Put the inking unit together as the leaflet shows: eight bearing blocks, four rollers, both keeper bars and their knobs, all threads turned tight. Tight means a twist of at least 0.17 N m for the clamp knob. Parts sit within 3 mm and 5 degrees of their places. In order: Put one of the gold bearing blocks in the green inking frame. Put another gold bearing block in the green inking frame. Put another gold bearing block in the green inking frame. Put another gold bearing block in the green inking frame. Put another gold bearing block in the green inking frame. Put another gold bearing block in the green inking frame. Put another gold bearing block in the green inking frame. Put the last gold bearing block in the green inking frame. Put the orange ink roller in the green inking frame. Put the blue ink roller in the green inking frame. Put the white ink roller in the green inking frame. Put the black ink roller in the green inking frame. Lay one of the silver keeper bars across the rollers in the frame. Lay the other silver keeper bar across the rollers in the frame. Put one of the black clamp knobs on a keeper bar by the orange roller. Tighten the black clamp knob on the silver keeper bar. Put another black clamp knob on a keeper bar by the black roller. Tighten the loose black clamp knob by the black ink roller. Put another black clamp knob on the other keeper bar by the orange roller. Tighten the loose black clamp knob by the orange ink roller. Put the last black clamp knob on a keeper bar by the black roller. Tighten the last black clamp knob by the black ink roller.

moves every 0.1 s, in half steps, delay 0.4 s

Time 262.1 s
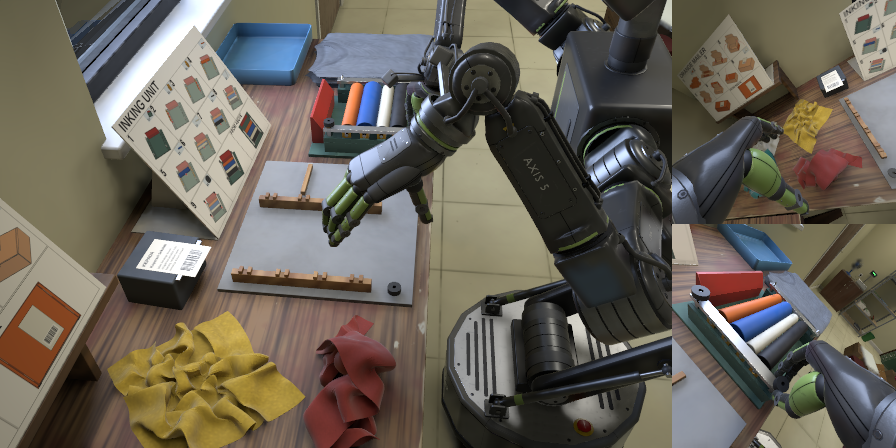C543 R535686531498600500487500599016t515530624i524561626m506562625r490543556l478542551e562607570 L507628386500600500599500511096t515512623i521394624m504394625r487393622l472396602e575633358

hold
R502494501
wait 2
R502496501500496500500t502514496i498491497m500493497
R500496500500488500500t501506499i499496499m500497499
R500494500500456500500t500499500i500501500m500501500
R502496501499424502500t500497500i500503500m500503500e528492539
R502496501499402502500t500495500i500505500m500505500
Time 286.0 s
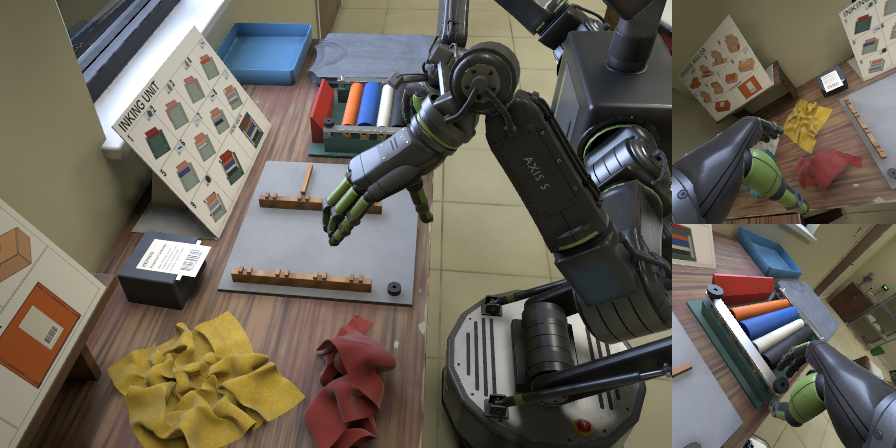C543 R535686531499600500474500596042t514517624i525575625m504574625r490540563l478539555e562607572 L507628386500600500599500511096t515512623i521394624m504394625r487393622l472396602e575633358

R496482495500480500500
R485480482500476500500l501499501
R470484464499470502500e496490479
R458490445499466502500
R450496434500464500500
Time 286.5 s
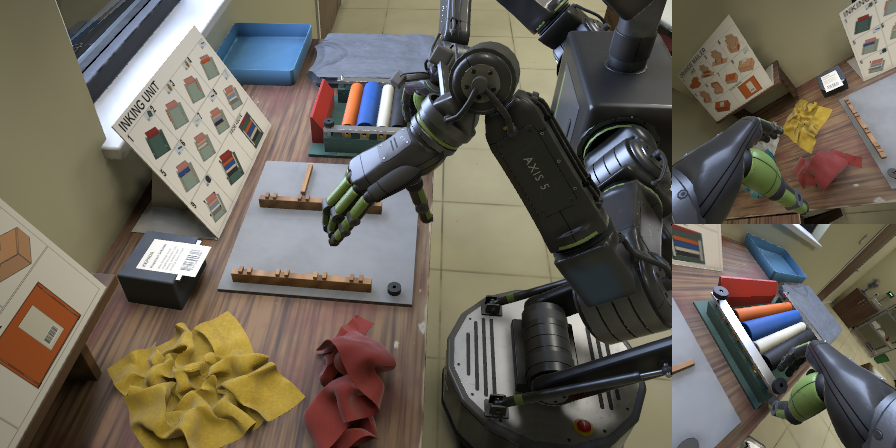C543 R535684531499600500465500594041t515518624i524575625m506575625r490540566l479539559e564606574 L507628386500600500599500511096t515512623i521394624m504394625r487393622l472396602e575633358

R450498431500464500500
R451498430500464500500
R455498430499464502500
R459500428499464502500e481508457
R461500424497464501500e482508455
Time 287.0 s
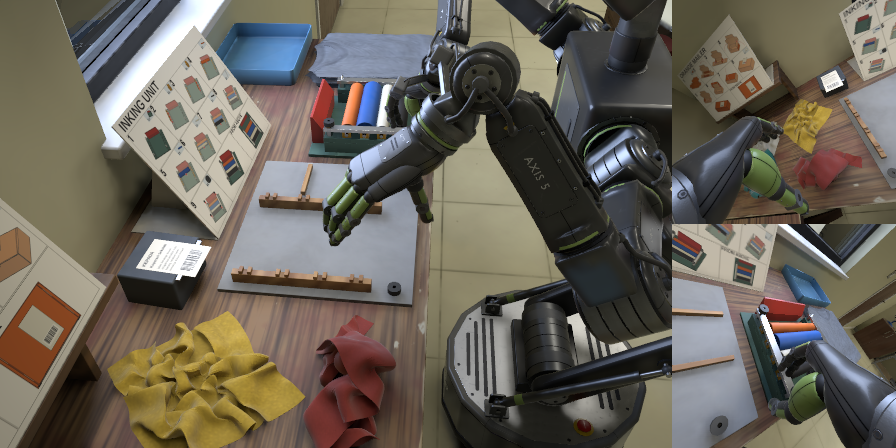C543 R524682518499600500439500579041t515518624i524575625m506575625r490540566l479539560e559606565 L508628386500600500599500511096t515512623i521394624m504394625r487393622l472396602e575633358

R463498423497462501500
R469498422499462502500
R474500420500464500500
R476498417499464502500
R481498417499464502500
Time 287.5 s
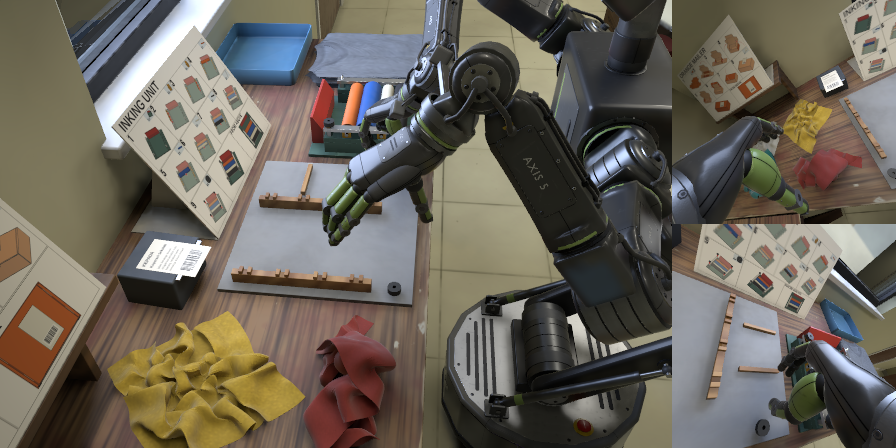C543 R512682498500600500416500554041t515518624i524575625m506575625r490540566l479539560e553609553 L507628386500600500599500511096t515512623i521394624m504394625r487393622l472396602e575633358

R486498416499464502500e480536458
R494498415497464501500e473558466
R498498416497464501500e472572465
R504498417499464502500e477572459
R511500416499464502500e489548452
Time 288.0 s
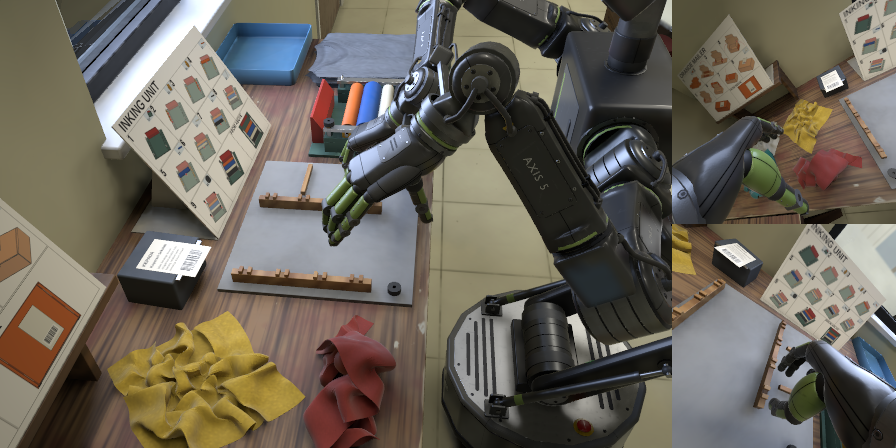C543 R505682478500600500403500526041t515518624i524575625m506575625r490540566l479539560e550614543 L507628386500600500599500511096t515512623i521394624m504394625r487393622l472396602e575633358

R518500418499464502500
R522498418499464502500
R528502419500462500500
R532506421500462500500
R532520428497464501500
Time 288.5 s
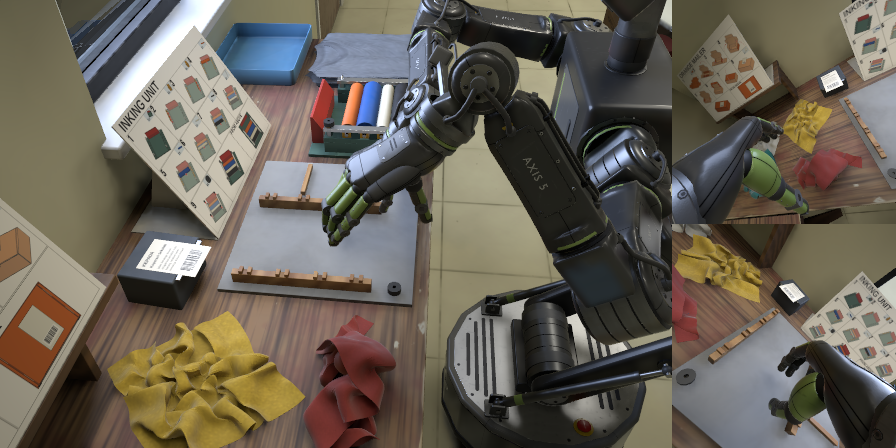C543 R505682452500600500401500489041t515518624i524575625m506575625r490540566l479539560e544630530 L507628386500600500599500511096t515512623i521394624m504394625r487393622l472396602e574633358

R533538438497464501500
R528548456500464500500
R517546475500464500500e496550495
R508538491497464501500e492552509
R503524499497464501500
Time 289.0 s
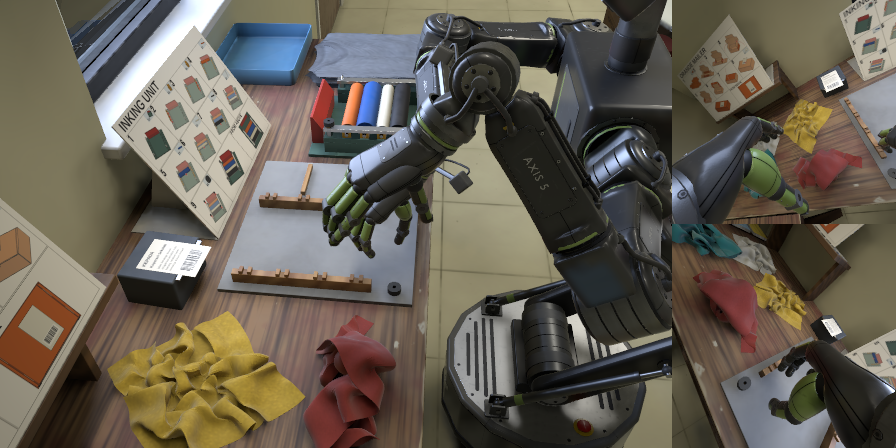C543 R512685432500600501409500459041t515518624i524575625m506575625r490540566l479539560e545634520 L507628386500600500599500511096t515512623i521394624m504394625r487393622l472396602e574633358

R502512501499472502500
hold
R503498502
hold
hold
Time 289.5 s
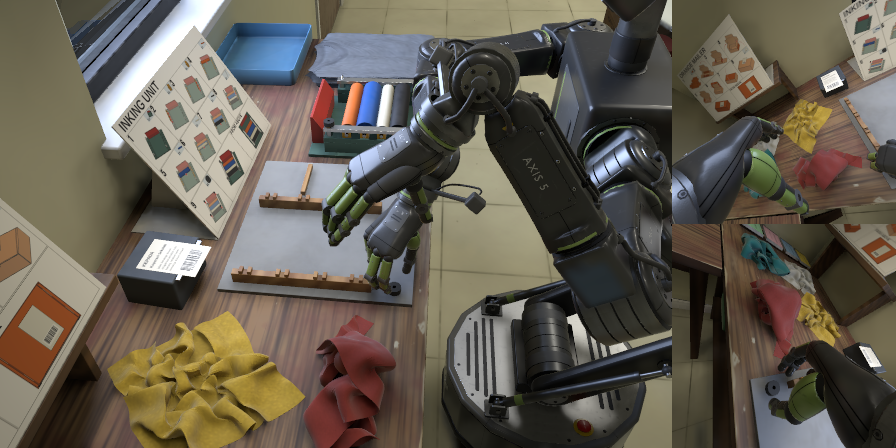C543 R515696425499600500430500429041t515518624i524575625m506575625r490540566l479539560e544646520 L507628386500600500599500511096t515512623i521394624m504394625r487393622l472396602e574633358

hold
R502510501t500505500i500495500m501496500
R502522501501500498500
R503524502t500505500i500495500m500496500
R503518502t500504500i500495500m500495500e501522494
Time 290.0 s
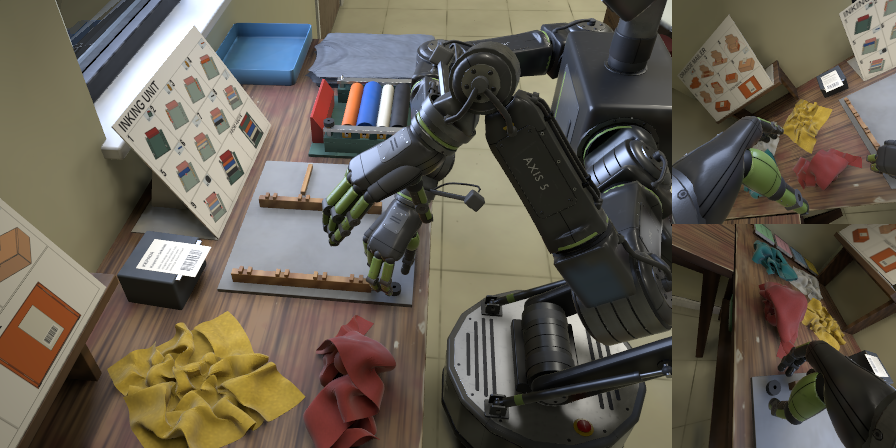C543 R515697425499600500432500427041t515518624i524575625m506575625r490540566l479539560e544646520 L507628386500600500599500511096t515512623i521394624m504394625r487393622l472396602e574633358

R503512502t500504500i500495500e502526501
R501508503t500504500i500495500m500495500e501522494
Rt500504500i500495500m500495500
Rt500504500i500495500m500495500
Rt500504500i500495500m500495500
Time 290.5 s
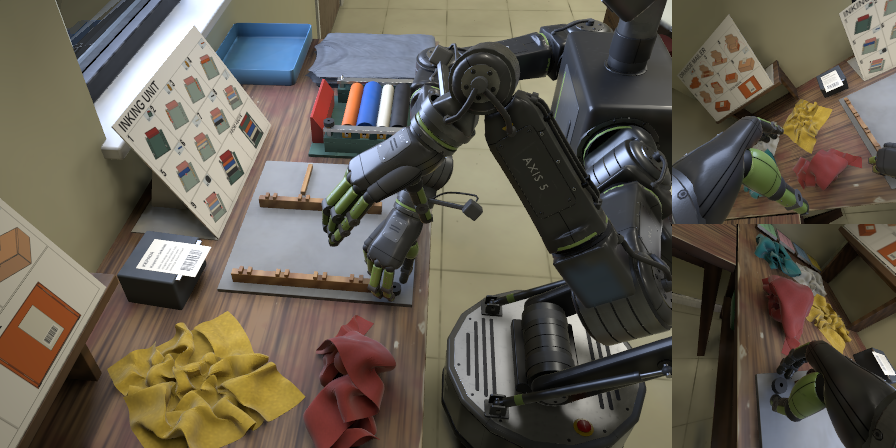C543 R515702425500600501432501427027t515525624i524567625m506568625r490540566l479539560e544651520 L507628386500600500599500511096t515512623i521394624m504394625r487393622l472396602e574633358

Rt500501500i500499500m499500500
Rt501506498i500498499m500498499l500500499
Rt501512497i499496498m500496498r500500497l500500498
R503486502499496502500t501515495i499493497m500494497l501500497
R503464502499488502500t501513496
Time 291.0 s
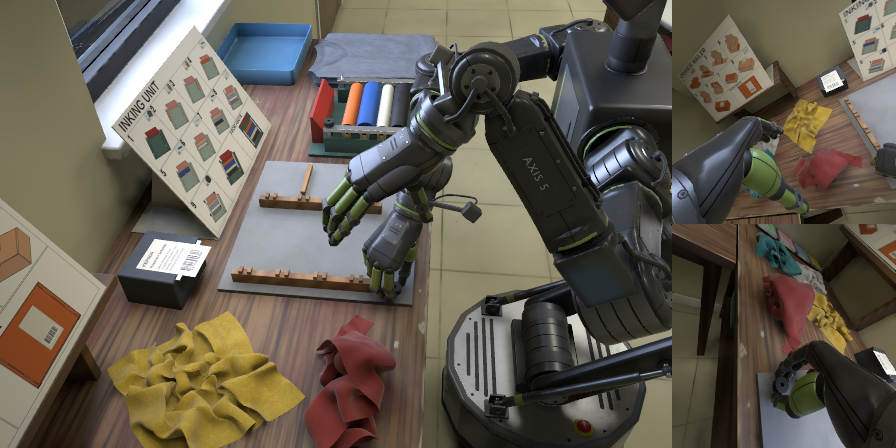C543 R515703425500600501432501427020t515527625i524562626m506563626r490540566l479539560e544652520 L507628386500600500599500511096t515512623i521394624m504394625r487393622l472396602e574633358

R500438507500482500500t501513496i499492498m500493497r500500497l501500497
R498416515501476498500m500493498e497452512 Le503500499
R495408529500474500500r499500497l500500498e497436529
R491410548500474500500r499500497l500500498e499432546
R488430569500472500500e499444562
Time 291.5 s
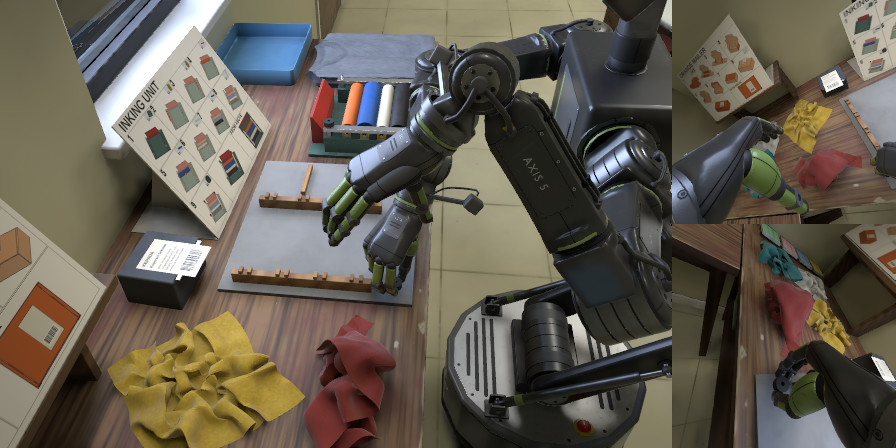C543 R515696426500600501438500422017t515530624i524562625m506563625r491540563l480539557e543649521 L507628386500600500599500511096t515512623i521394624m504394625r487393622l472396602e574633358

R484456588498472499500r500501497l500501498e498468575
R480476599499474497500e499498582
R479490604501474498500e500522581
R479496604501472498500r500501499l500501499e504526576
R479498604500472500500
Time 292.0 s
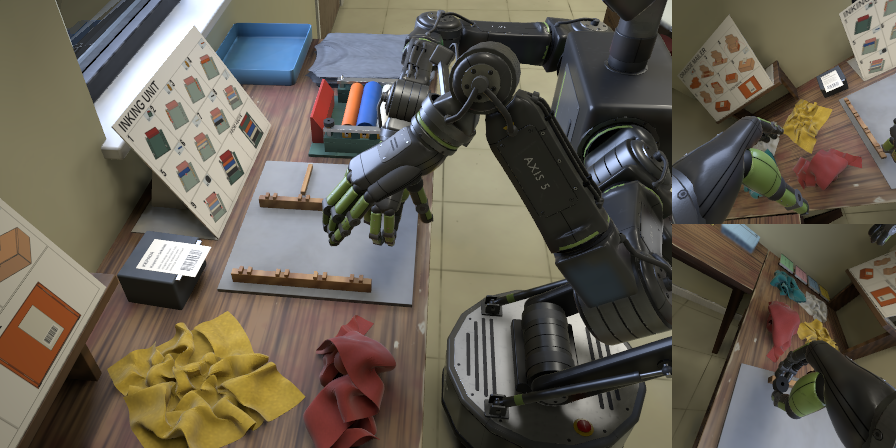C543 R512677440499600500459500409017t515530624i524562625m506562625r490540559l479539553e543635536 L507628386500600500599500511096t515512623i521394624m504394625r487393622l472396602e575632358

R479498604500474500500
R479498604501474498500r500501499l500501499
R479498604501474498500
R479496604502472501500
R478496603502472501500e515506539
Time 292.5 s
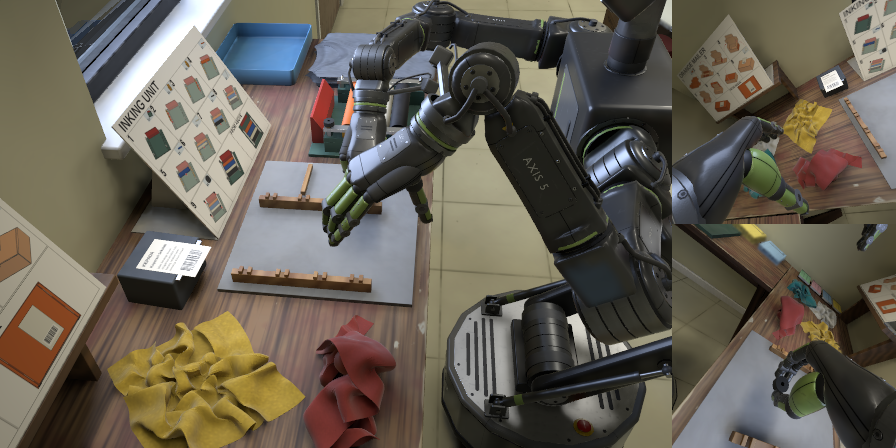C543 R506675468499600500483500401017t515530624i524562625m506562625r490541557l478541552e544641557 L507628386500600500599500511096t515512623i521394624m504394625r487393622l472396602e575633358

R478498603501472498500
R479498604501474498500
R480498602500474500500
R481500593502472501500
R485504577502472501500
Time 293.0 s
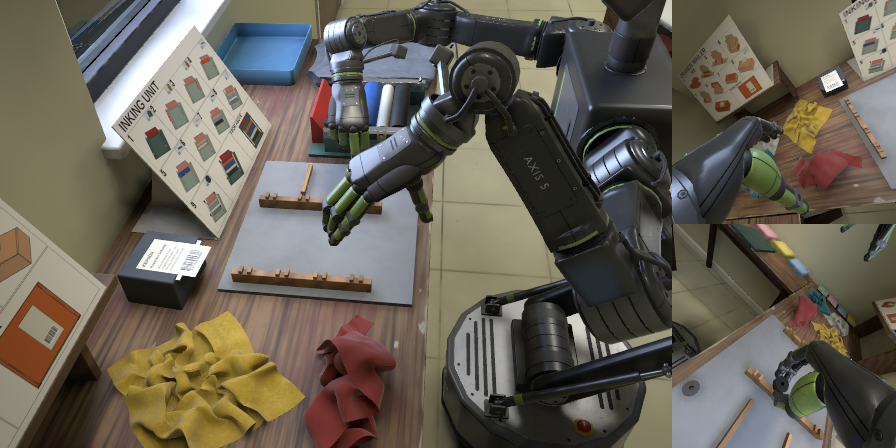C543 R501675493500600500506500400017t515530624i524562625m506562625r490542556l478542551e547645567 L507628386500600500599500511096t515512623i521394624m504394625r487393622l472396602e575633358

R492506551502480501500
R497502521502490501500
R500500504
hold
hold
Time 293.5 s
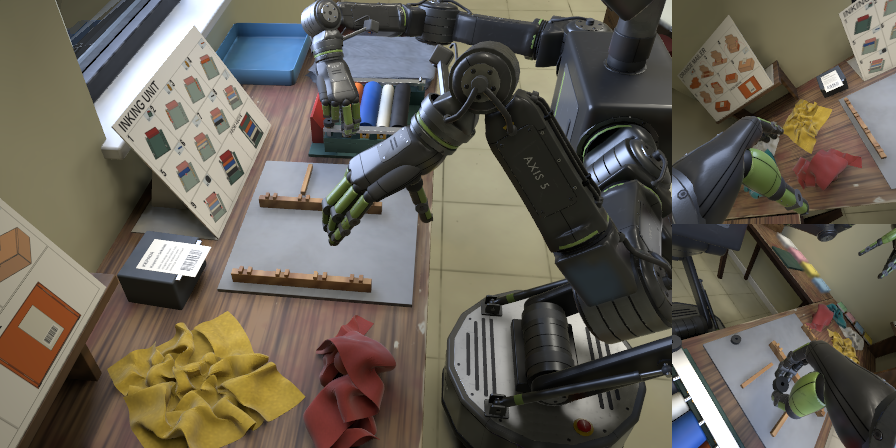C543 R496676516500600500530500405017t515530624i524562625m506562625r490542556l478542551e549646571 L507628386500600500599500511096t515512623i521394624m504394625r487393622l472396602e575633358

B501497498
B504487491
B508472481
R502500513498500499500 B512459472
B515449465
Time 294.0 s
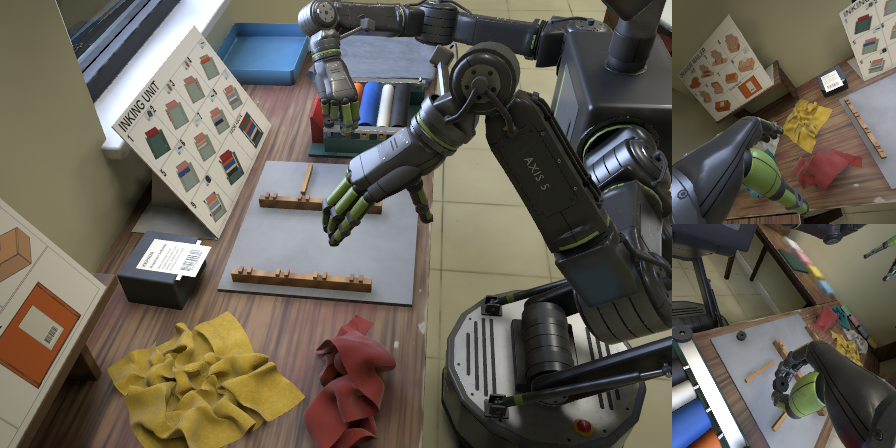C543 R495676518499600501532501405017t515530624i524562625m506562625r490542556l478542551e549646570 L507628386500600500599500511096t515512623i521394624m504394625r487393622l472396602e575633358

B516444462
B516443462
B515447464
B513454468
B510465475
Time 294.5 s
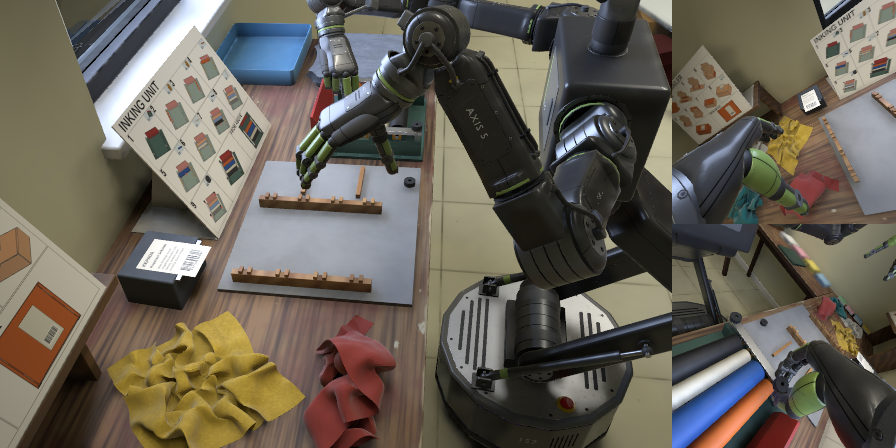C543 R497676550500600501523501403017t515530624i524562625m506562625r490542556l478542551e554646593 L496627418500600499600500502096t515512623i521394624m504394625r487393622l472396602e563632379

B507478485
hold
hold
hold
hold
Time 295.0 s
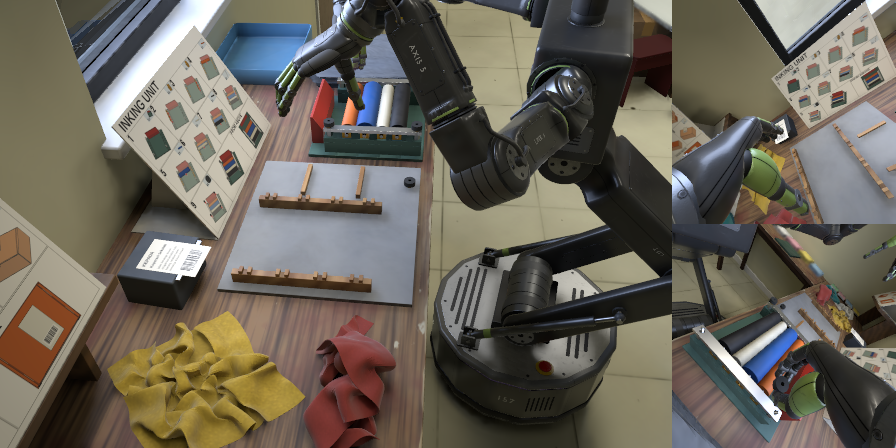C543 R503676590500600500512500401017t515530624i524562625m506562625r490542556l478542551e565646628 L488627459500600499600500491096t515512623i521394624m504394625r487393622l472396602e548633414

hold
R502500508
hold
hold
R489494503 L503498499
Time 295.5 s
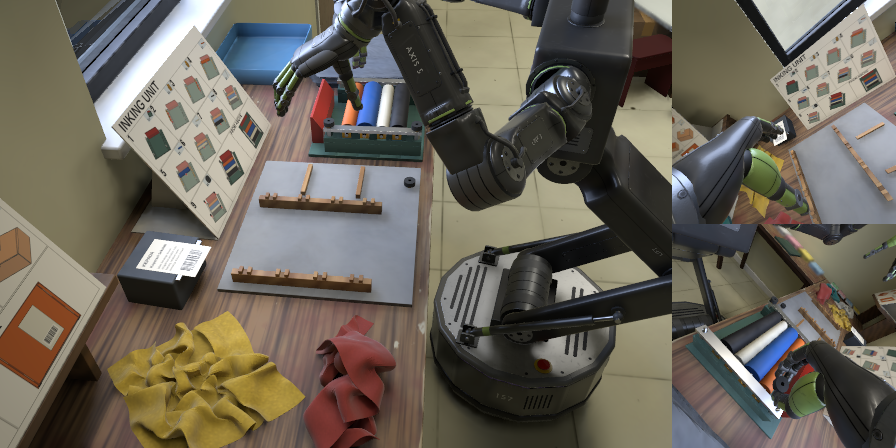C543 R503676589500600501512501401017t515530624i524562625m506562625r490542556l478542551e566646630 L487628458500600500600500490096t515512623i521394624m504394625r487393622l472396602e547633417

R473494510
R461506515
R459520515
R472526509
R491522504
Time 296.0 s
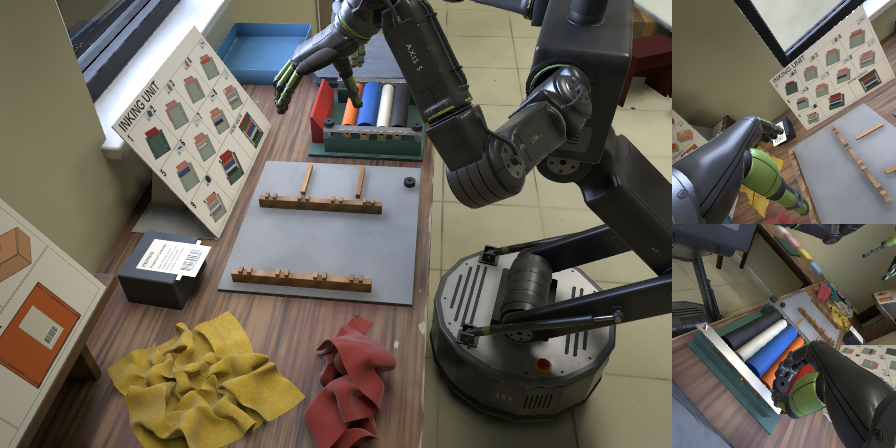C543 R501676591500600501512501401017t515530624i524562625m506562625r490542556l478542551e565646629 L487628459500600500600500490096t515512623i521394624m504394625r487393622l472396602e547633417

R501512503
hold
hold
hold
hold
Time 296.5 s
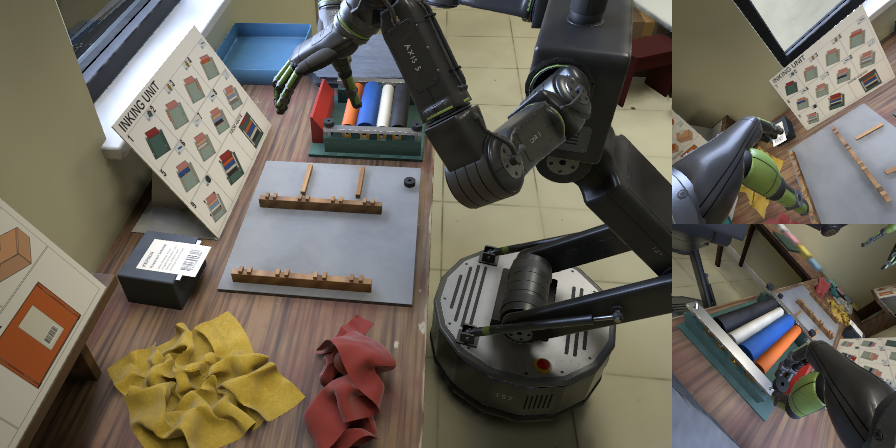C543 R494681593500600501512501401017t515530624i524562625m506562625r490542556l478542551e560646620 L487628459500600500600500490096t515512623i521394624m504394625r487393622l472396602e547633417

Rt500512497m500493497r499501500
hold
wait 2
R504506498499500502500
R504514498
R503514499
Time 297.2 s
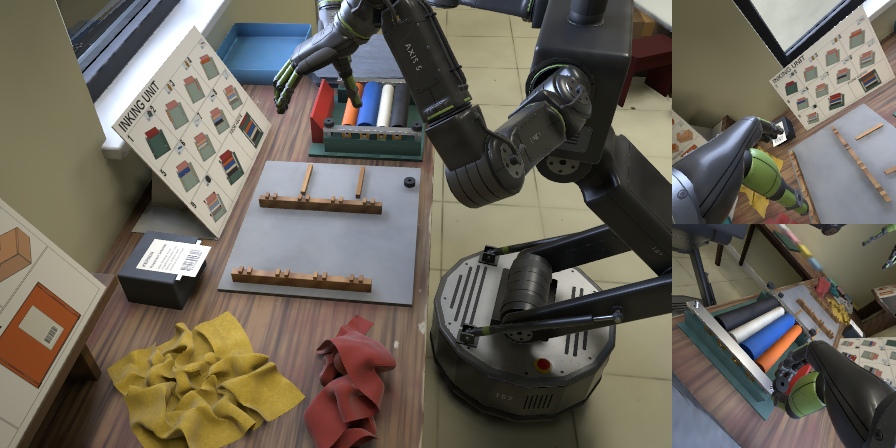C543 R494681593500600501512501401017t515529624i524561625m507562625r490543556l478542551e560646620 L487628459500600500600500490096t515512623i521394624m504394625r487393622l472396602e547633417

R502506501
hold
R503498499
hold
R504500500
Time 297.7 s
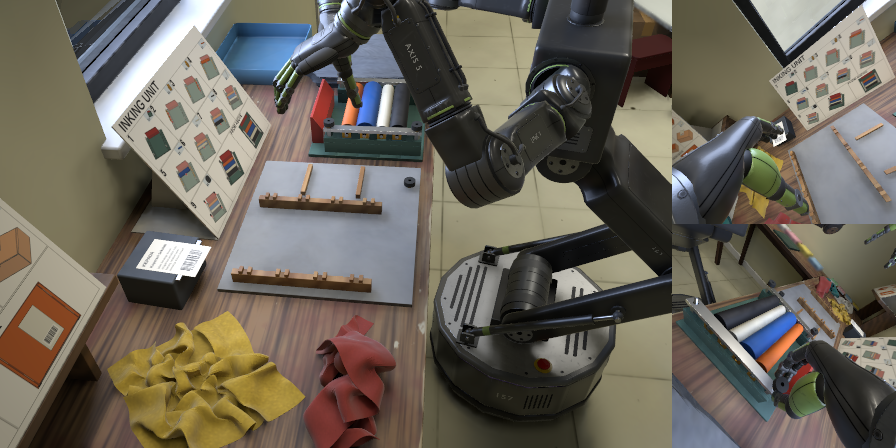C543 R494683593499600500512501401017t515529624i524561625m507562625r490543556l478542551e560647621 L487628459500600500600500490096t515512623i521394624m504394625r487393622l472396602e547633417

R504502500
R503504502t502514496
hold
hold
hold
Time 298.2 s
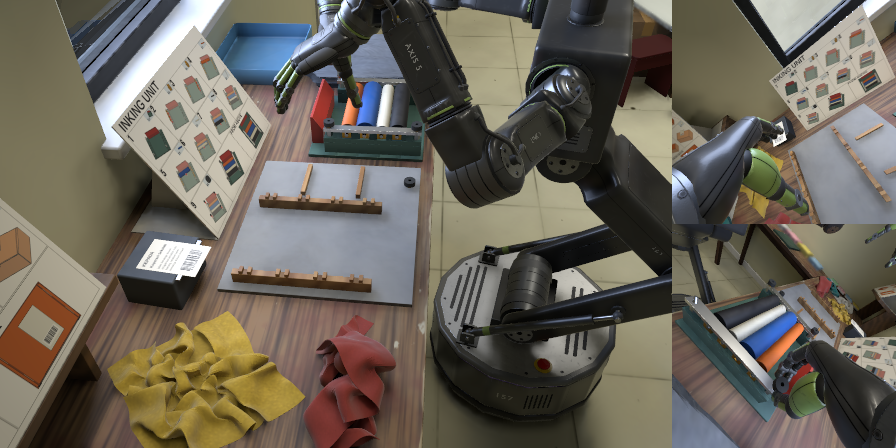C543 R494684593499600501512501401017t515529624i524561625m507562625r490543556l478542551e560648621 L487628459500600500600500490096t515512623i521394624m504394625r487393622l472396602e547633417

R502500501500504500500t502516496i498492497m499493497
R503502499500512500500
R504502500499532502500
R503500502499556502500t501517495e543510566
R503498502499582502500
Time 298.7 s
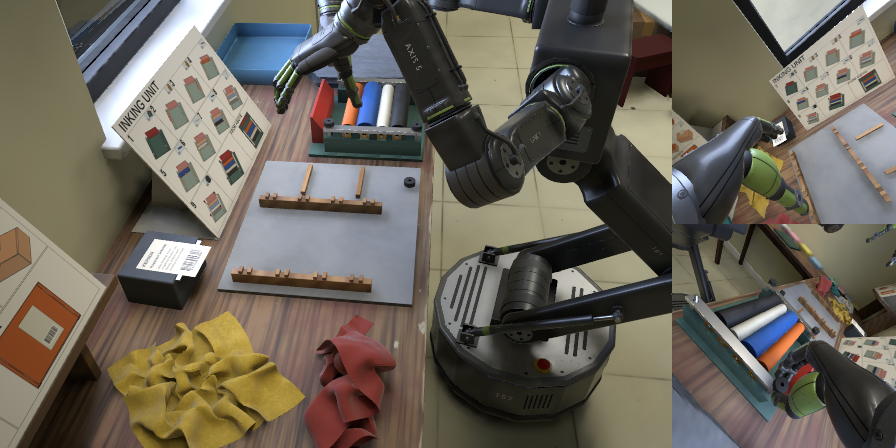C543 R494685593499600500511501401017t515529624i524561625m507562625r490543556l478542551e560648621 L487628459500600500600500490096t515512623i521394624m504394625r487393622l472396602e547633417

R504496500499598502500
R503496499497600501500
R503496499497594501500
R503496499499590502500
R503496499499588502500
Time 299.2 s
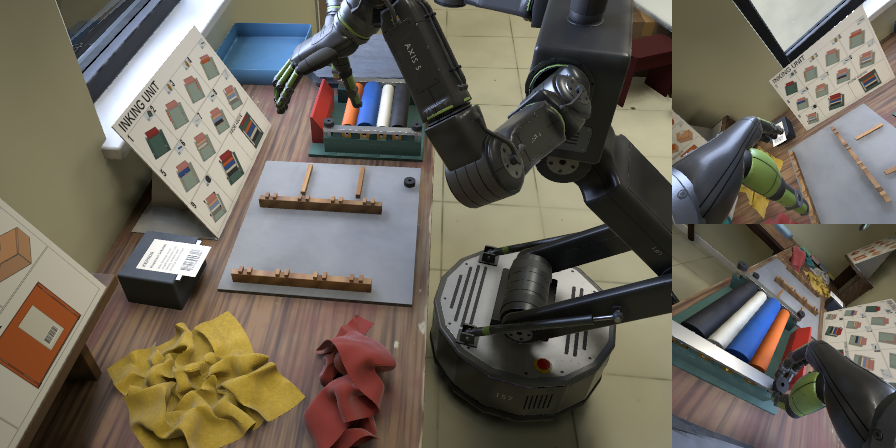C543 R494686593499600502463501407017t514530624i524561625m506562625r490543556l478542551e572651638 L487628459500600500600500490096t515512623i521394624m504394625r487393622l472396602e547633417

R503496499499588502500
R503496499499592502500t504515495m500491496
R503496499499596502500
R503496499499602502500
R503496499500606500500
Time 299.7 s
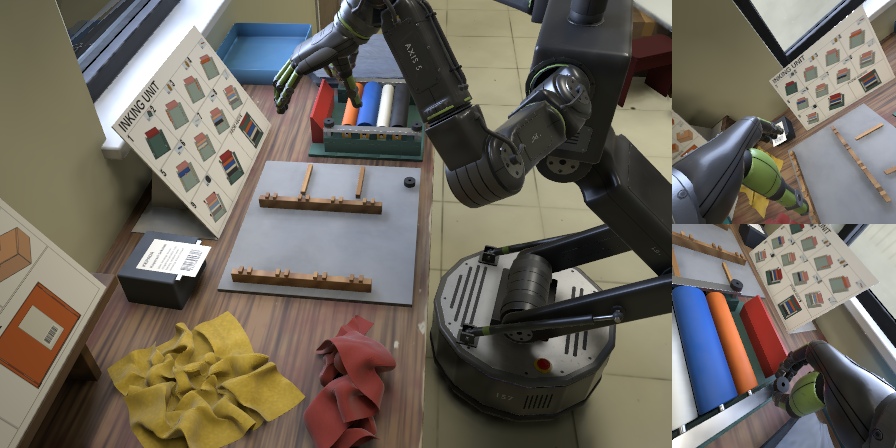C543 R494686593500600501406500467017t513530624i524561625m506563625r490543556l478542551e579645644 L487628459500600500600500490096t515512623i521394624m504394625r487393622l472396602e547633417

R503496499500610500500e437482424
R503496499500610500500
R503496499501608498500e444476410
R503498499501608498500e451452400
R503496499501610498500e460448394
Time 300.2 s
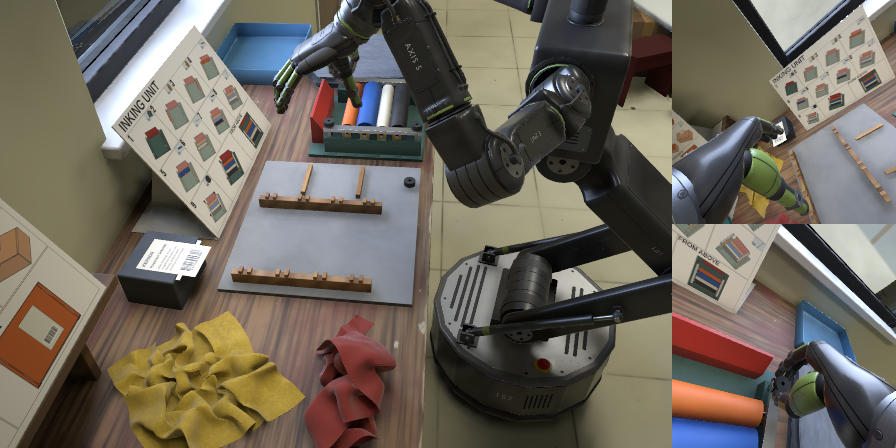C543 R493686593499600500416499555017t515531624i524562625m506563625r490543556l478542551e568641632 L487628459500600500600500490096t515512623i521394624m504394625r487393622l472396602e547633417

R503494499501606498500e463476393
R503494499500568500500
R503494499500526500500
hold
hold
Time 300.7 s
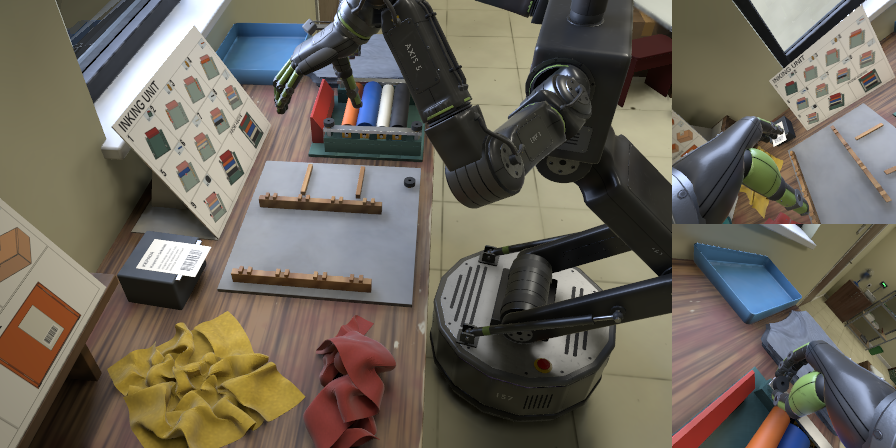C543 R493686593499600500501500600017t516531624i524562625m506563624r490543556l478542551e556633608 L487628459500600500600500490096t515512623i521394624m504394625r487393622l472396602e547633417

R503494499500496500500t501512497i498492498m500493498
R503494499500488500500t500504499i499497499m500497499e503484502
R503494499500456500500t500499500i500501500m500501500
R503496499502424501500t500497500i500503500m500503500e528464555
R503496499500404500500t500495500i500504500m500505500
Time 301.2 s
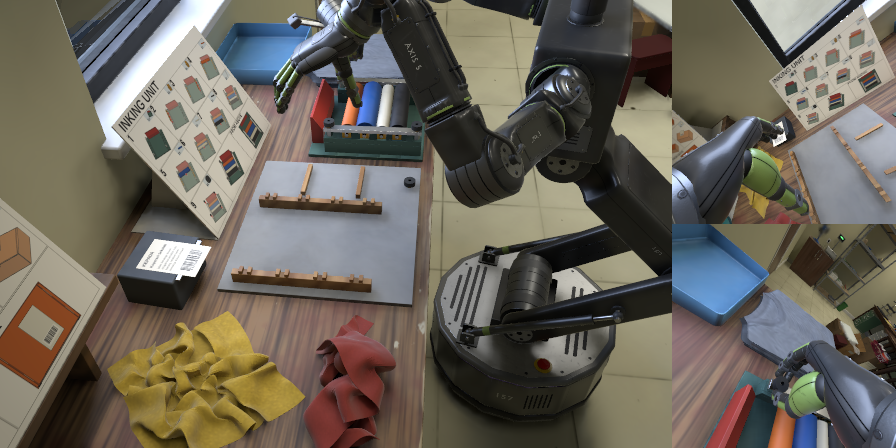C543 R493686593499600500522500598017t516530624i524562625m506563624r490543556l478542551e555634605 L487628459500600500600500490096t515512623i521394624m504394625r487393622l472396602e547632417

R504496500500398500500t499494500i500506500m500505500r500498504l500499501
R503498502500396500500m500505500r500499503l501498505
R503498502500396500500i500503500m500502500r501497504l500499504
R502498501500396500500r500499505l501498504
R503498502500398500500l501499504
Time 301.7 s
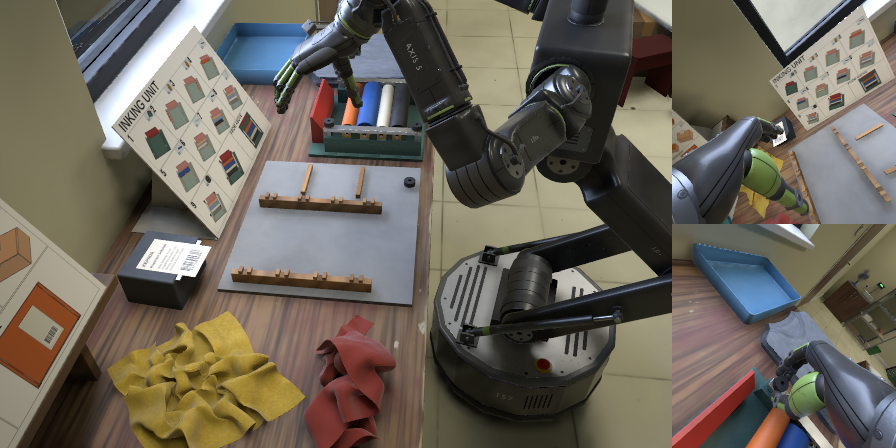C543 R493685592499600501463499593025t516527624i524567626m507567625r490543556l478542551e563627620 L487628459500600500600500490096t515512623i521394624m504394625r487393622l472396602e547632417

R503498502500402500500r500500504l501499504e548524558
R503498502500408500500
R501498503500414500500r500500502
R500500504498418499500
R500500504498418499500
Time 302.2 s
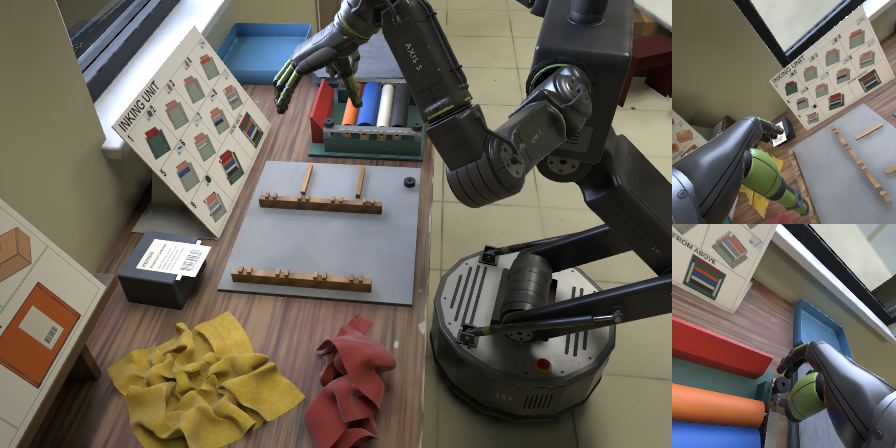C543 R493685592499600501405499532032t515523624i524570626m507570625r490540563l479539557e574630636 L487628459500600500600500490096t515512623i521394624m504394625r487393622l472396602e547632417

R501498503500418500500
R503498502500418500500e474554485
R503500502500412500500 Le500500500
R502500504500404500500
R502500501502404501500e438508432 Le499504502
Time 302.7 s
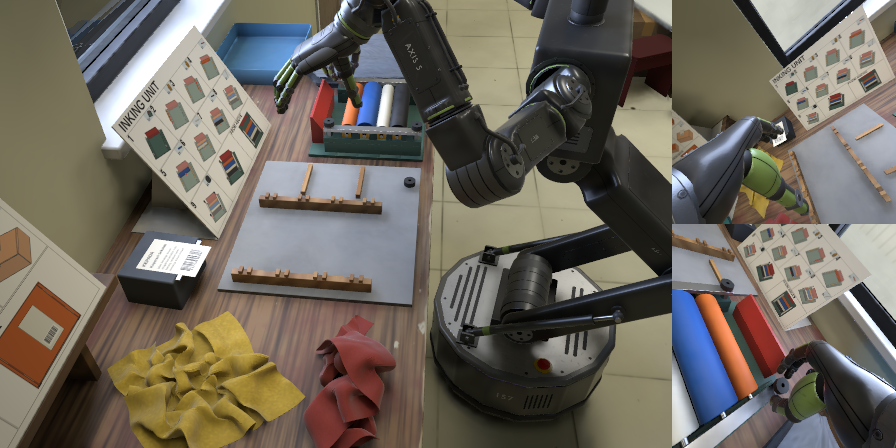C543 R493685592499600501412500453032t515523624i524570626m506570625r490540566l479539559e579638644 L487628459500600500600500490096t515512623i521394624m504394625r487393622l472396602e547633417

R502494501502408501500
R503498502502418501500
R504498500500452500500
R502498501501484498500
R502498504503498499500
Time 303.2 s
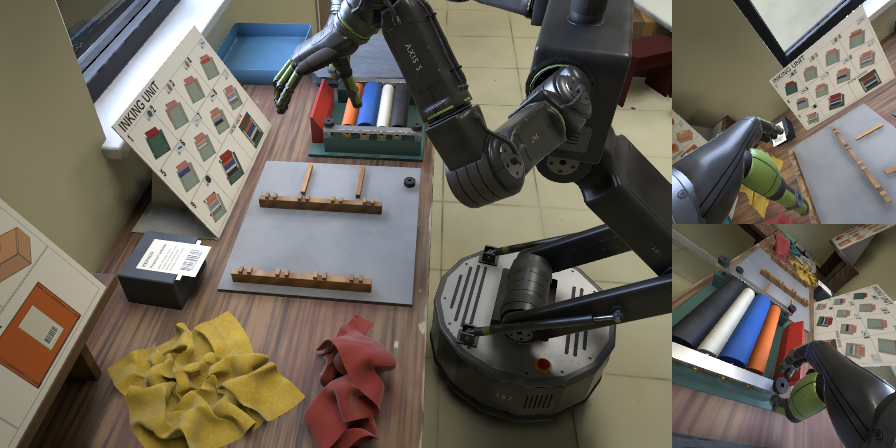C543 R493685593499600501483500401032t515523624i524570626m506570625r490540566l479539559e565647629 L487628459500600500600500490096t515512623i521394624m504394625r487393622l472396602e547632417

hold
hold
Rt500504500i500494500m500495500
R502500501500504500500
R503500502500508500500i500494500m500495500
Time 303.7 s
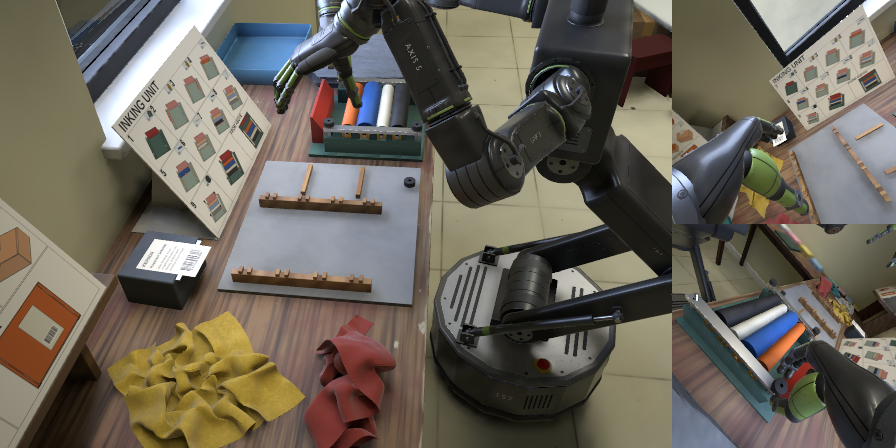C543 R494685593499600500513500401032t515523624i524570626m506570625r490540566l479539559e560646621 L487628459500600500600500490096t515512623i521394624m504394625r487393622l472396602e547632417

R503498502500514500500t500503501i500494500m500495500
R502498501499538502500t500503500i500494500m500495500
R502498501499566502500t500504500i500494500m500495500e548504572
R503498502499586502500t500499500i500499500m500495500
R503498502499596502500t501507499i499496499m500497499
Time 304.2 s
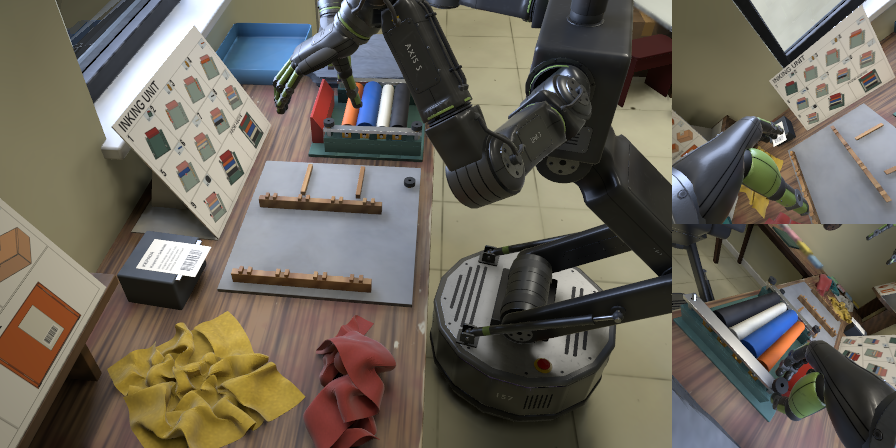C543 R494686593499600501508501400023t515527624i524564626m506565625r490540566l479539559e562647624 L487628459500600500600500490096t515512623i521394624m504394625r487393622l472396602e547632417

R503500502497594501500t502513497i498493497m499494497r500500497l500501498e554478554
R503498502497590501500t503520494i498490496m499492495l501500497
R503498502499586502500t503518495m499491496r500500497
R502498501499584502500m500491496r500500497l501501498
R503498499499582502500t503516495r500500497l501500498
